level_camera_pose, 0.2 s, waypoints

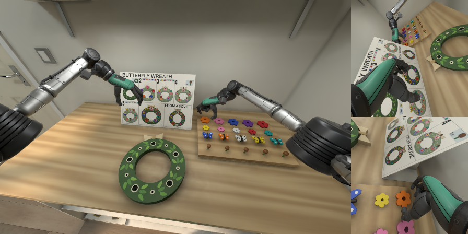R 174 423 532, -1 100 -1, -79 0 61, 38, tips 15 10 118, 15 82 115, 6 44 74, -10 40 66, -21 39 60. L -223 303 484, 0 100 0, -100 0 -9, 78, tips 15 0 124, 21 -93 125, 4 -93 125, -12 -93 122, -27 -91 108. Base. Head 3 32. Camera 481, 0 63 78, 100 1 0
R544606383499600499421500561038t500500500i500500500m500500500r500500500l500500500 L444576371500600500400500491078t500500500i500500500m500500500r500500500l500500500 B500500500 E500500

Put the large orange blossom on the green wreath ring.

R544608383499600498421500561037t500503493i500499497m500500499r500500501l500500501 Ll499497498
